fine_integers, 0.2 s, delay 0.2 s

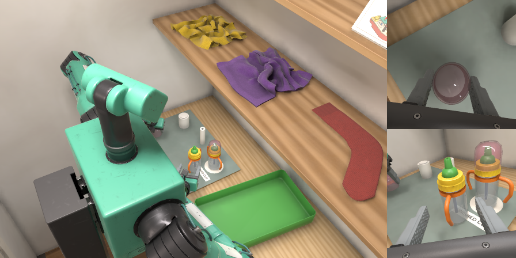R 387 281 116, 66 72 -22, 74 -67 3, 70. L 384 623 65, 29 33 -90, 76 -65 0, 52. Base. Camera -87 -629 1339, 35 63 -69, 87 -49 -1
38715,28117,11586,-19425,-8906,-15646,7041,38416,62308,6494,-26268,-12018,-6078,5229,0,0,0

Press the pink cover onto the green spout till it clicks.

38702,28086,11586,-19428,-8908,-15643,7041,39912,55822,13180,-27321,-10141,-6337,4405,7,0,-2
